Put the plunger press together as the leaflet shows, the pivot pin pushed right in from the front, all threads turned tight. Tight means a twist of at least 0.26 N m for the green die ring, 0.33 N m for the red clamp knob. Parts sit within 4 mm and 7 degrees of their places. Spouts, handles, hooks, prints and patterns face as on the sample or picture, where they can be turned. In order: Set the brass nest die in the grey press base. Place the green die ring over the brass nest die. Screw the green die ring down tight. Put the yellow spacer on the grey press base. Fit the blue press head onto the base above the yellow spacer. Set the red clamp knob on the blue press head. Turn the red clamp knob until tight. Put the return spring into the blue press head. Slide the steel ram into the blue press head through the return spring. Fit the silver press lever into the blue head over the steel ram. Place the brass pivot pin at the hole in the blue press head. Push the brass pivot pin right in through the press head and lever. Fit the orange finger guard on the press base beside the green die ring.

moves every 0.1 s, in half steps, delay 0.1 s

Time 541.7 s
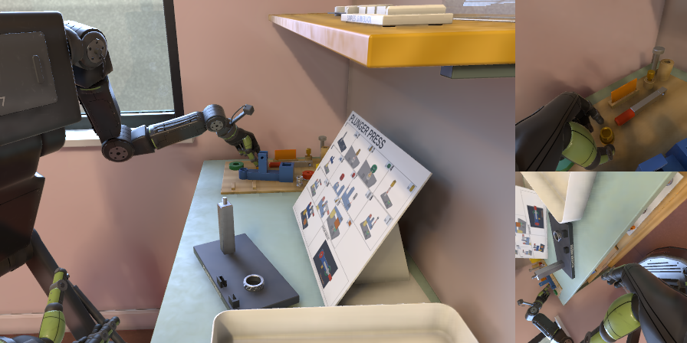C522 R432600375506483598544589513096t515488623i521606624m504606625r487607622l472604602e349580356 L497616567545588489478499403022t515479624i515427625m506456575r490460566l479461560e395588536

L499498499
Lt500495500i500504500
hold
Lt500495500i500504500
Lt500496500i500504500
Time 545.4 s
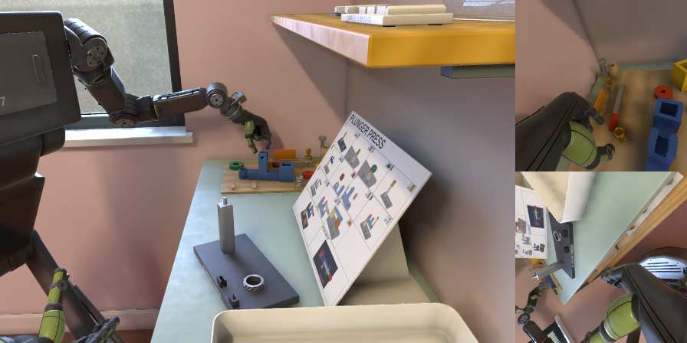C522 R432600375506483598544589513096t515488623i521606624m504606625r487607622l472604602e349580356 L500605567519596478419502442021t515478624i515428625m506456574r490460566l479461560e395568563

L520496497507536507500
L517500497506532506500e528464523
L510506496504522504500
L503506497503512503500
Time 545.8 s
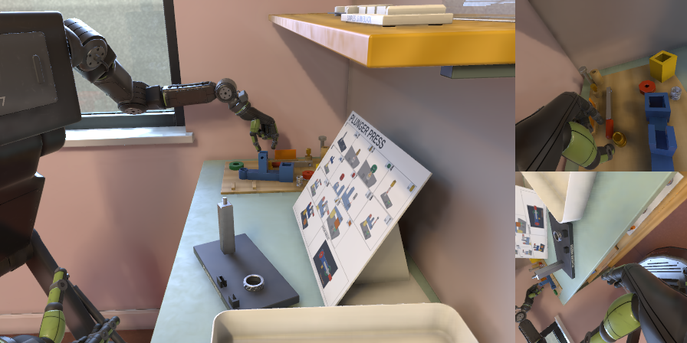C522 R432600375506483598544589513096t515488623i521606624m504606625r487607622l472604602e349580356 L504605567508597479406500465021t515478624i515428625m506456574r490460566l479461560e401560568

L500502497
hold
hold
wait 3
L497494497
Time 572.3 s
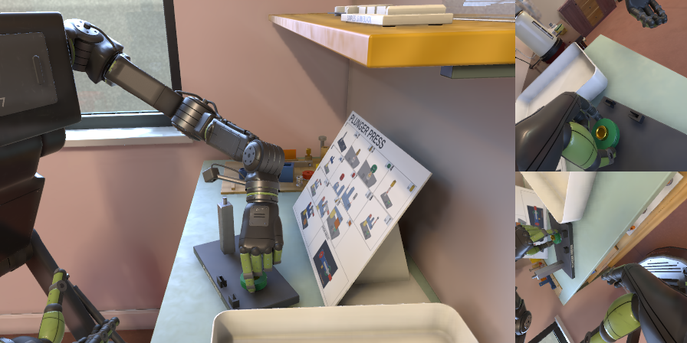C522 R432600374506483598544589513096t515488623i521606624m504606625r487607622l472604602e349580356 L493616408498600501518499598029t515483624i515424625m507455562r490457556l478458550e459560492

L497498503499566499500t500501500i500499500
L497498503500544500500t500503500i500496500
L497496503500520500500t500505500i501495500
L499498504499490499500t499505500i500494500m500501505r500502503l500501504
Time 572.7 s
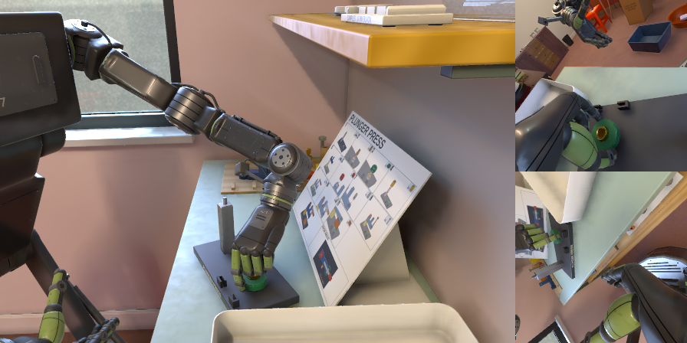C522 R432600374506483598544589513096t515488623i521606624m504606625r487607622l472604602e349580356 L493616408498600500562501579032t516486624i514422625m507455562r490457556l478458550e460551475

L500498506500462497500i500496500m500502507r500501503l500501503e509530567
L500500506501440499500m500501508r500502506l501502506
L497498503499424501500t499500500m500500506l500501502
L496498501497416500500t500499500m500500505l500500502
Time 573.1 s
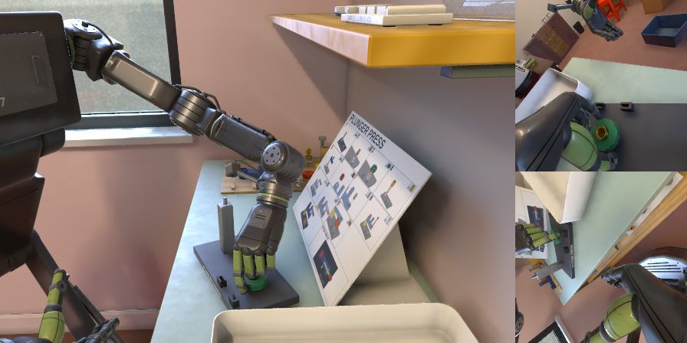C522 R432600374506483598544589513096t515488623i521606624m504606625r487607622l472604602e349580356 L493616408499600501542499591039t515490624i515417626m507457569r490458560l478460554e461556486

L499496501497414500500r500500502l500500502
L497496500499416501500r500500502e484526541
L497498500499416501500r500500502
L499498499500414500500r500500502l501500502
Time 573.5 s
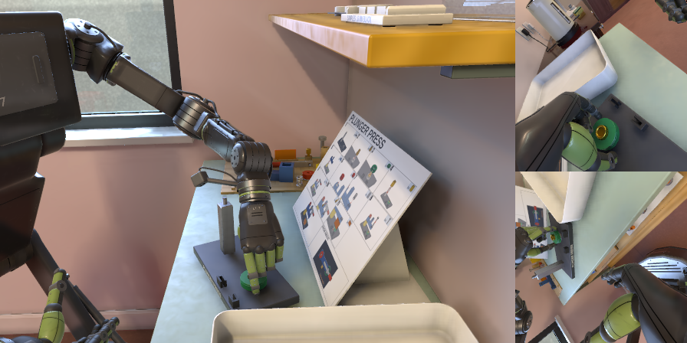C522 R432600374506483598544589513096t515488623i521606624m504606625r487607622l472604602e349580356 L493616408499600500481499598038t515490624i515416625m507457574r490459564l478460557e458562500

L500498500500412500500
L500498500500406500500
L500498503501398499500r500501501l500501501
L501496501501396499500
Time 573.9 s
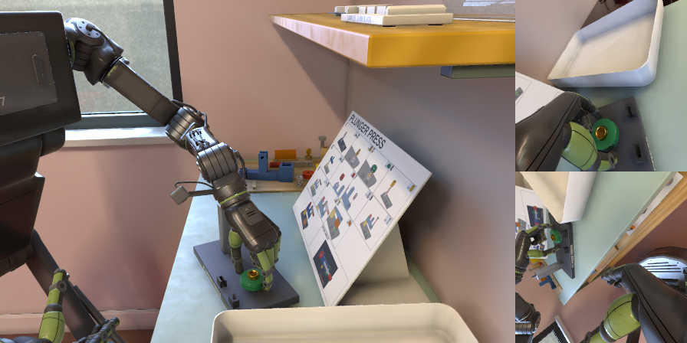C522 R432600374506483598544589513096t515488623i521606624m504606625r487607622l472604602e349580356 L493616408498600500424499565038t515490624i515416625m507457574r490459565l479460559e452569498

L501498501501396499500
L500500503503394500500e470496401
L497500503501398501500t500495500i500505500
L497498503501412501500e494460414
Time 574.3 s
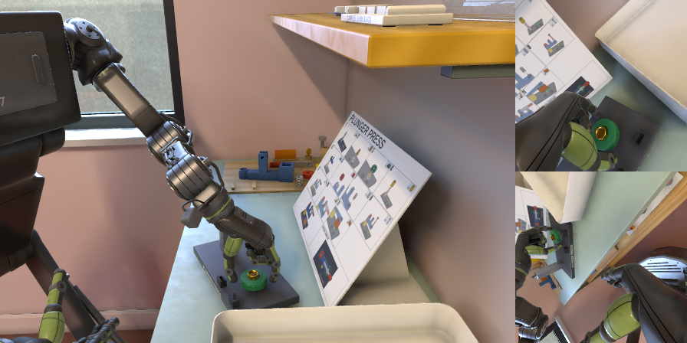C522 R432600374506483598544589513096t515488623i521606624m504606625r487607622l472604602e349580356 L494616408499600499400499493038t515490624i515416625m507457574r490460566l478461560e445573480

L496498504503432500500e508450434
L500496506503462500500t500496500i501500500
Li500499500
Lt500497500i500499500
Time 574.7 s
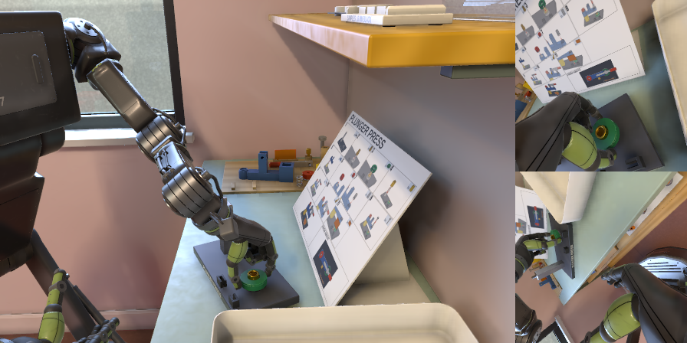C522 R432600374506483598544589513096t515488623i521606624m504606625r487607622l472604602e349580357 L494616408499600500416499447031t515485624i515420626m507457574r490460566l478461560e444566467

L497498503500500500500t500499500i500503500
Lt500495499i501507499m500500499r500499498l501499499
Lt500491499i501512499m500500497r500500497l501500497
L499498501500510500500t501489498i501512498r500500497e511498511
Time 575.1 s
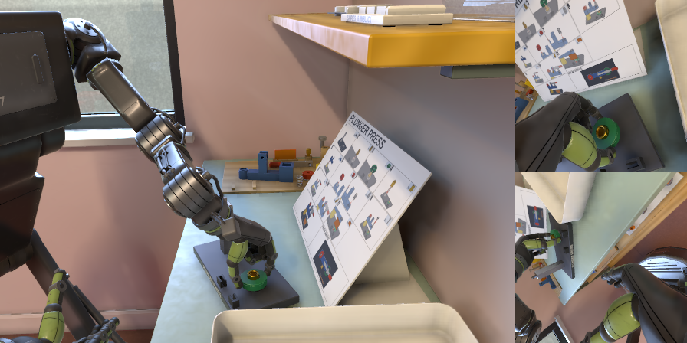C522 R432600374506483598544589513096t515488623i521606624m504606625r487607622l472604602e349580357 L493616408499600500416499446029t515483624i515422625m507457573r490460565l479461559e444565466

L500496500500536500500t501488498i501513498m500500497r500500497l501500497e528500540
L500496503500564500500m500500497r500500497l501499497
L500498503499586501500m500500497r500500497
L500498503499598501500m500500497r500500497l500500498
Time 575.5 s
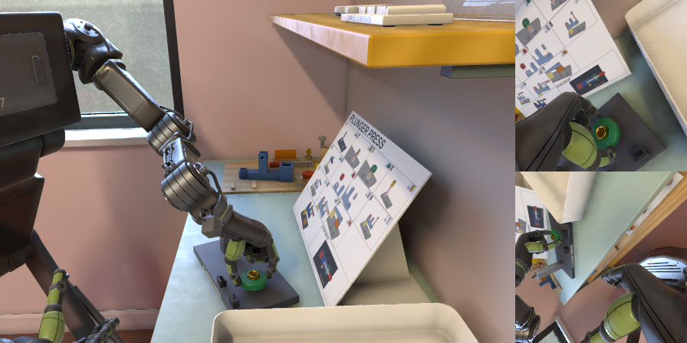C522 R432600374506483598544589513096t515488623i521606624m504606625r487607622l472604602e349580356 L493616408499600501403499477028t515482624i515422625m507456569r490460561l479460555e449567475

L499498501497602500500t500488498m500500497r500500497l500500498
L499498501497604500500
L499498501500604500500m500500497r500499498l500499498
L499498501500600500500
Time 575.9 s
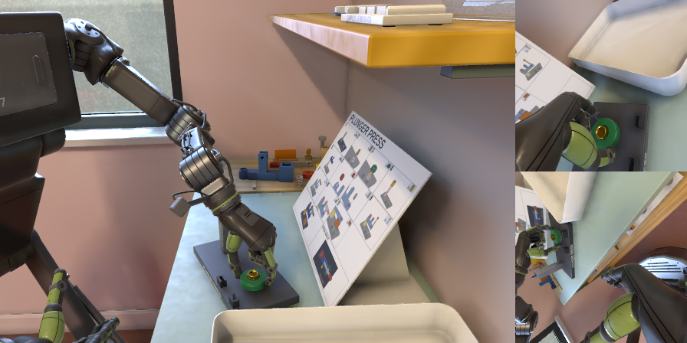C522 R432600374506483598544589513096t515488623i521606624m504606625r487607622l472604602e349580356 L493616408499600501414499551028t515482624i515422625m507456566r490460558l479460553e455567494

L499498501499590501500
L499498501499582501500m500499498r499499499l500499499
L499498501499580501500
L499498501499578501500
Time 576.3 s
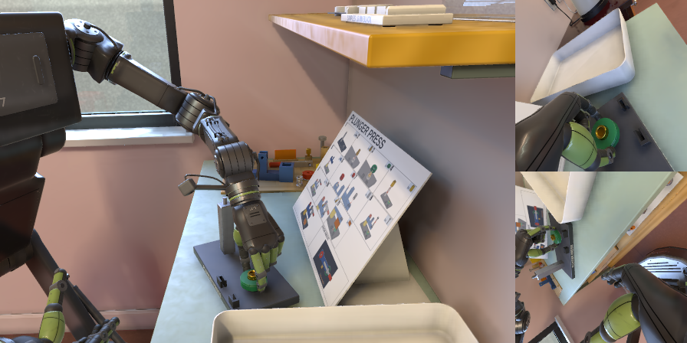C522 R432600374506483598544589513096t515488623i521606624m504606625r487607622l472604602e349580356 L493616408499600501464499593028t515482624i515423625m507456563r490459557l478459552e460560502

L499498501500578500500m500499500r500499499
L499498501500580500500
L496498501499582501500
L496498501499578501500t500494499i501506499
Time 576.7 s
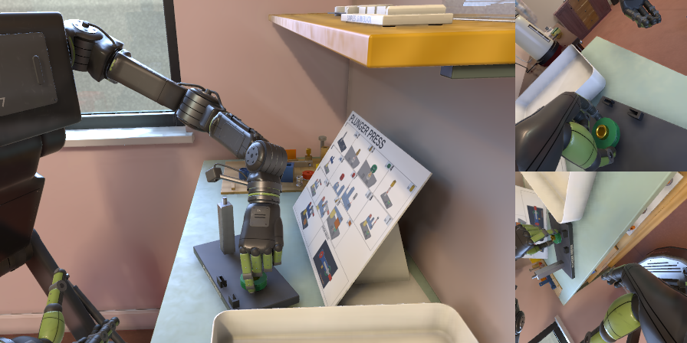C522 R432600374506483598544589513096t515488623i521606624m504606625r487607622l472604602e349580356 L494616408499600501521499598029t515482624i515423625m507455563r490458556l478459551e462555495

L496496501499568499500t501500500i500501500m500501500
L496496501499554499500t500502500i500498500
L497496503500532500500t500503500i500495500
L497498503500506500500t499505500i500494500m500501503r500501502l500501501
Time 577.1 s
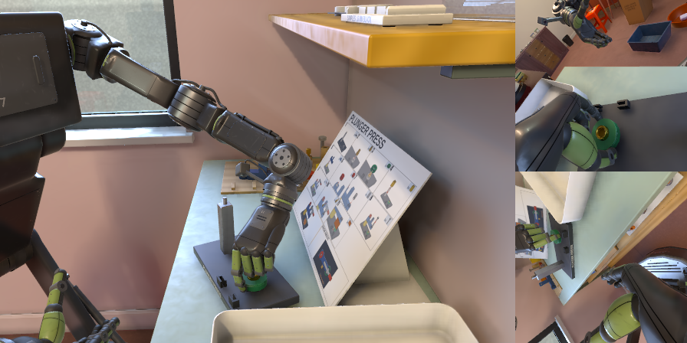C522 R432600374506483598544589513096t515488623i521606624m504606625r487607622l472604602e349580356 L493616408498600500562501578032t516485624i515422625m507456563r490458556l478459551e461550477

L499498504501476499500t499505500i500496500m500501506r500503503l501503503
L500498506501454499500t499505500m500500507r500501506l500502505
L500500506500440500500t499502500m500500506r500501504e507526585
L499498504499426499500t500499500m500500505r500500503l500500503
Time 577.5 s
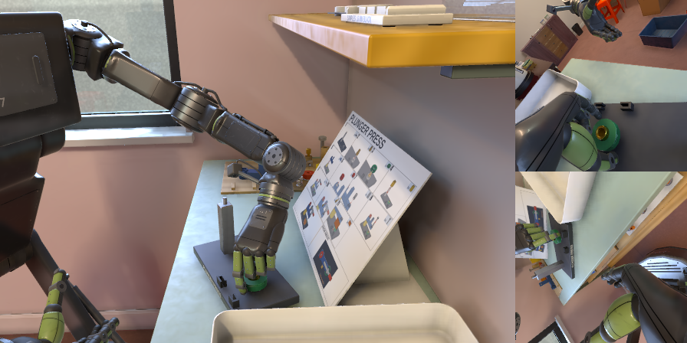C522 R432600374506483598544589513096t515488623i521606624m504606625r487607622l472604602e349580356 L493616408499600501544500590039t515491624i515417625m507456569r490460561l478461555e462552483

L497498503499420499500t500499500m500500504r500500502
L497498500497422500500r500500502l501500502
L497496500499424501500r500500502
L497496500499424501500r500500502l501500502e490518521
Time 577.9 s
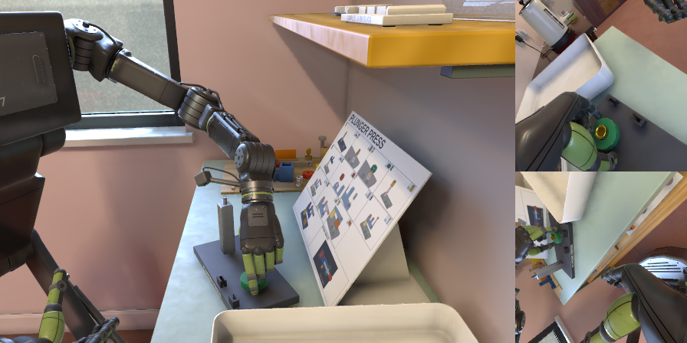C522 R432600374506483598544589513096t515488623i521606624m504606625r487607622l472604602e349580356 L493616408499600501488499599039t515490624i515417625m507456574r490460564l478461558e462556499

L497500500499422501500r500500502
L500498503500418500500
L501496501500412500500
L500498500500402500500
